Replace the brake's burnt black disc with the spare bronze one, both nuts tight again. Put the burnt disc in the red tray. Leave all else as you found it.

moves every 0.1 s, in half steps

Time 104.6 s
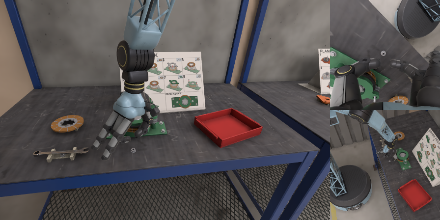C530 R477598371493600493433490426021t500477657i530621660m500521660r470618662e513429334

R504418503500502500500r500505496
R506432515502508499500i500503498r500505496
R511454528501516497500r500504496
R520478544503526496500
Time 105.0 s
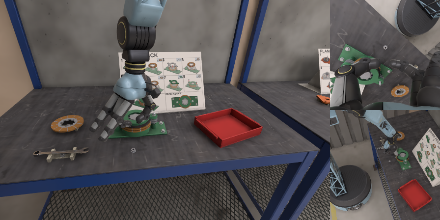C530 R478586373494600494429492430020t500477657i530624658m500521660r470622659e513417330

R527494556505532493500i500501499r500503497
R529500560507534492500r500503497
R523500554505530493500e481504520
R519500542504524495500
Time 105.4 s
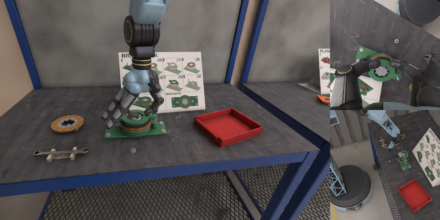C530 R484586386498600498414498449020t500477657i530623658m500521660r470621661e509417333

R514500529504530495500r500503497
R505500513503558496500
R500500504501584497500
R498500501500600500500r500503497
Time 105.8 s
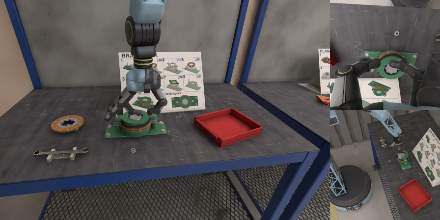C530 R486586388500600500400500491020t500477657i530623658m500521660r470619662e503415337

R502500499500604500500e458482524
R502500499500606500500r500503497
R499498498498606501500r500503497
R498498501498606501500r500503497
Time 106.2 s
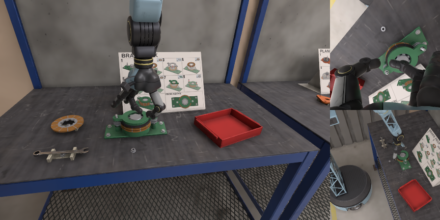C530 R486586388499600500421499562020t500477657i530623658m500521660r470617664e495411342

R500500500500606500500r500503497
R500500500499606498500r500505496
R497500499500604500500
R497500499498604501500r500506495
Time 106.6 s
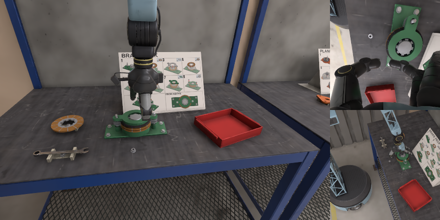C530 R486586389500600501485499599020t500477657i530623658m500521660r470620661e484409347

R501500502498598501500r500505495
R508498518500570500500r500504496
R515500535500542500500r500504496
R524500551500530500500
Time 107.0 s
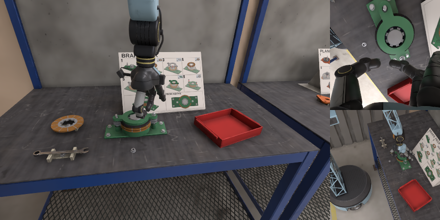C530 R487586392500600500528500596020t500477657i530623658m500521660r470620661e480409350

R530502561500532500500
R532504565500534500500
R525510557500532500500
R517520539500520500500
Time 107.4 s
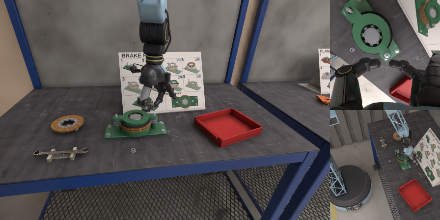C530 R493587404499600500550500587020t500477657i530623658m500521660r470621660e480415352

R508528518500510500500
R503522505
R500508500
hold
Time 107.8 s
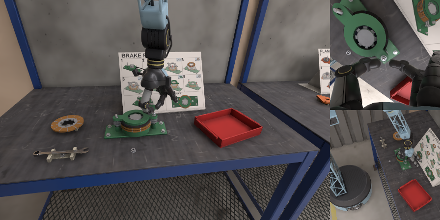C530 R494591406499600500554501584020t500477657i530623658m500521660r470621660e480420354

hold
hold
hold
R501500497
R502504495501500497500
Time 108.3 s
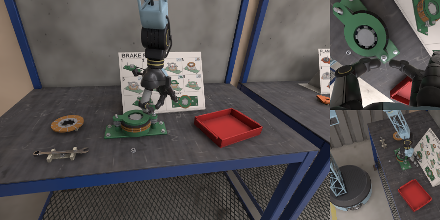C530 R494591406499600500553500585020t500477657i530623658m500521660r470621660e480420354

R502506492
R502508492
R503508494
R503510496
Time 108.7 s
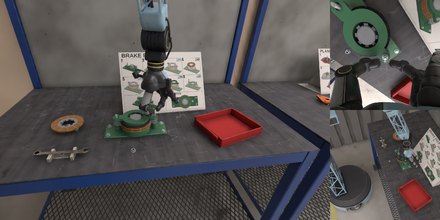C530 R495592405500600500553500584020t500477657i530623658m500521660r470621660e479420354

R499510498
R497512499
R498512501
R500512500
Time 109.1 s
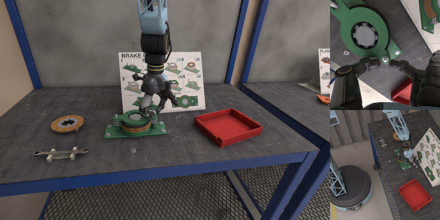C530 R495595405500600500553500585020t500477657i530623658m500521660r470621660e480422355

R500510500
R500510500
R500508500
R500498500
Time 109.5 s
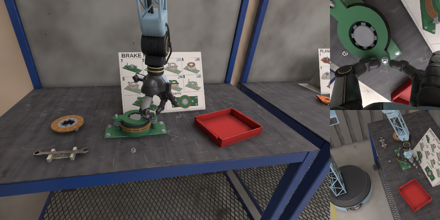C530 R495596405500600500553499585019t500477657i530623658m500520659r470621660e480424355

R499498498t500500501
hold
hold
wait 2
R498500501t500502500m500498500r500504496
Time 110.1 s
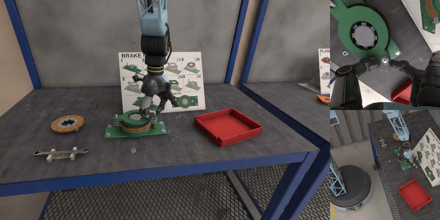C530 R495596405500600500553500585020t500477658i530623658m500521660r470621660e480423355

R497500504t500505500m500495500
Rt500505500m500499500
R498500501500498500500t500504500m500501500
R500498500500484500500t500503500
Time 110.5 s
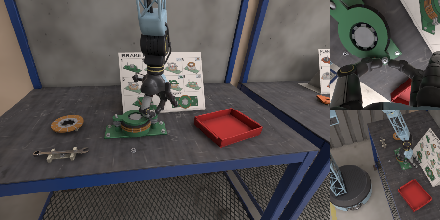C530 R495596405500600500553500585014t500482658i530623658m500519660r470620661e479423355

R502500499500468500500t500503500
R502500499500450500500t500504500m500501500
R502500499500438500500t500500499i500501499m500498499r500504496
R501500502500432500500t500501498i500499501m500494498r500502498
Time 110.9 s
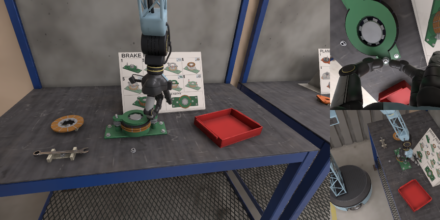C530 R495596405500600500524500597012t500484658i530623659m500520660r470620661e483424353

R501500502500430500500t500503497i500495504m500491496r500498502
R500500500500426500500i500492507m500492497r500495504
R499498498500430500500i500494505m500494498
R501498497500468500500t500501500i500501499m500498500r500501500
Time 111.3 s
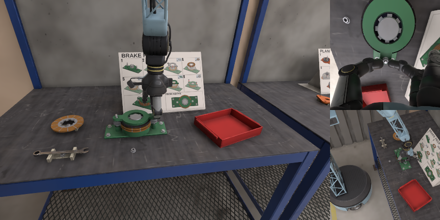C530 R495596406501600500474500596009t500485656i530616664m500517660r470615665e489425351

R498500497500516500500t500498501i500506495m500501500r500504497
R498500497500562500500t500497501m500502500
R499500498500592500500t500497501m500502500
R500500500500604500500t500497501m500502500
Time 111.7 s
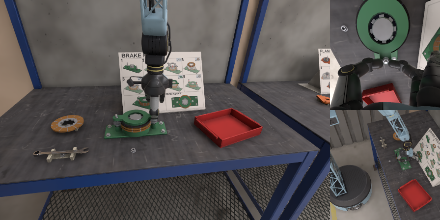C530 R495595405500600500496500600011t500483657i530620661m500518660r470618663e485424353

R500500500500606500500t500498500
R500500500500606500500t500496500i500502498r500503497
R498500501500606500500i500503497r500505496e461498517
R498500501500604500500
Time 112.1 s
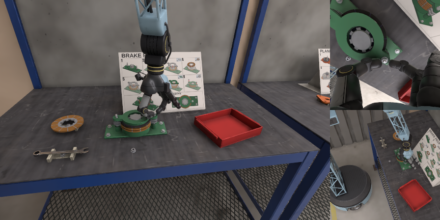C530 R495596405500600500573500569017t500480657i530621660m500520660r470619662e476423356

R499500498500604500500t500502501m500499501r500506495
R499500498500604500500t500505501i500504496m500496501
R498500501500604500500t500501500m500495500
R501500502499596498500t500499500m500495500
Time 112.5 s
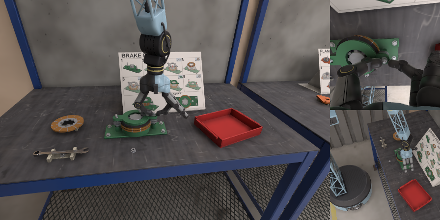C530 R494595405500600500600500501013t500481659i530620661m500517660r470624658e468423360

R503502501499578498500m500495500
R501500502500532500500m500495500
R500500500500484500500m500495500
R502500499500438500500t500502499m500498499
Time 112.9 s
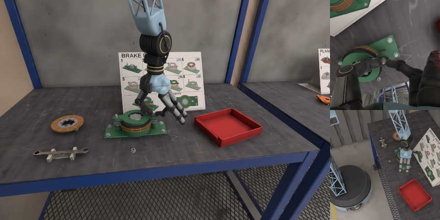C530 R495595405500600500596500474010t500479659i530620661m500512661r470625657e464424361

R500500500500408500500t500504498i500502498m500496497r500498502
R500500500500394500500t500506497i500498501m500493495r500494505
R500500500500394500500t500506497i500494504m500492495r500492507
R500500500500396500500t500506497i500494505m500491495r500492506e550498479
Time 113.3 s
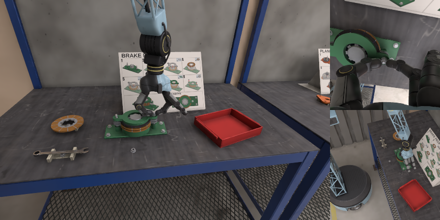C530 R495595405501600500591499541009t500480658i530614666m500512660r470620662e471423358

R499500498500396500500i500496503r500492506
R501500497500394500500m500490495r500492506
R500500496500394500500i500498501r500492505
R500500496500396500500r500492505
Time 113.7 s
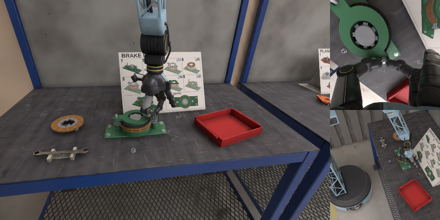C530 R495595406501600500539499592009t500481658i530609669m500513661r470610669e480423354

R502500495498398501500t500505498i500498501
R502502495498404501500i500496503r500494503
R501502493498418501500i500495503m500489493
R501502493500450500500i500497502r500495503
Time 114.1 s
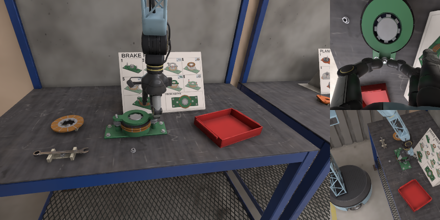C530 R494595406501600500472500596008t500483657i530605672m500514661r470602673e489425351

Ri500501499m500488493r500495502
Rt500502499i500500499
Ri500499500
Ri500496502r500497501
